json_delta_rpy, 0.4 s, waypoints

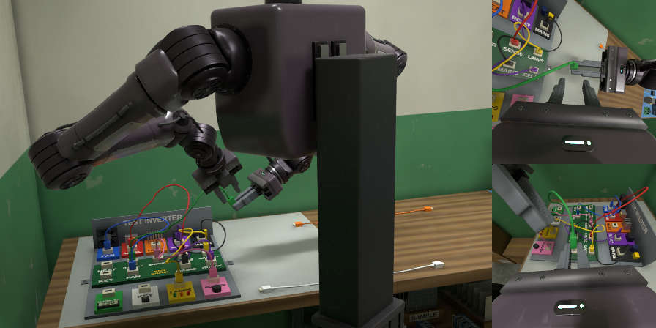R 349 -150 1008, 40 77 -50, 89 -46 0, 11. L 324 -100 1057, 21 -61 -77, -40 -77 50, 34. Base. Camera -612 840 1442, 66 -71 -23, -74 -67 -5

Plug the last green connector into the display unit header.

{"right": {"position": {"x": 0.2, "y": 0.2, "z": -0.1}, "grip": 0.00}, "left": {"position": {"x": 28.8, "y": -29.5, "z": -25.0}, "rotation": {"roll": -0.1, "pitch": 1.2, "yaw": -0.3}}}
